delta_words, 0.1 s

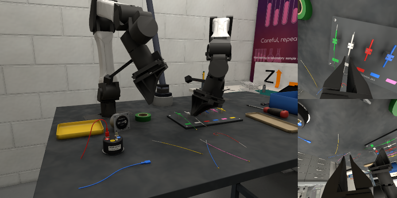R 1 135 586, 49 87 -8, 15 1 99, 13. L 168 217 727, -31 95 -7, 89 32 34, 11. Camera 252, 0 22 98, 100 0 0

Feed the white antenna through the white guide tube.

R right 0 tipaway 0 open 1 L right 1 up 2 near 2 tipaway 0 open 3
